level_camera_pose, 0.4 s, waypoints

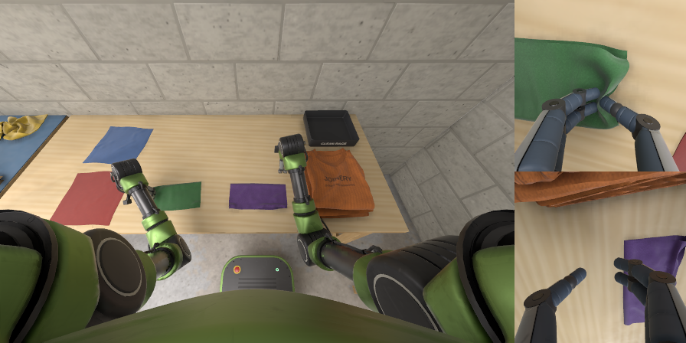R 118 679 460, 0 100 0, -2 0 -100, 40, tips 0 -29 146, 12 28 146, -12 28 147. L -515 756 330, 12 99 1, -99 12 -7, 0, tips 0 7 143, 12 -9 145, -12 -10 145. Base. Head 0 58. Camera 771, 0 85 53, 100 0 0
R530670365500600500498500400040t500500500i500500500m500500500 L371689333512599501401512493000t500500500i500500500m500500500 B500500500 E500500

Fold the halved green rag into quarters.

R530670365500600500498500400039t500501500i500499500 L372689333512599501401512493000t500482490i500516492m500515493
